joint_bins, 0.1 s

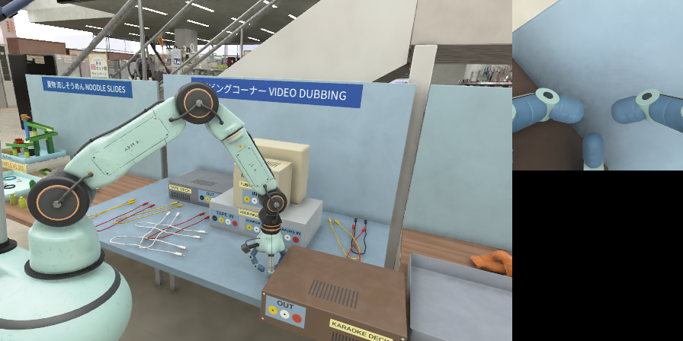R joints 45 45 99 7 32 -81, 346 -375 30, -1 -1 -100, 87 50 -1, 26, tips 0 -21 133, 18 10 132, -20 7 133. Torso joints 295. Base. Camera -428 -682 622, 87 41 -29, 43 -90 4

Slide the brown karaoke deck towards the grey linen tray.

129 129 127 128 129 127 49 128 128 128 128 128 128 129 129 128 128 128 128 128
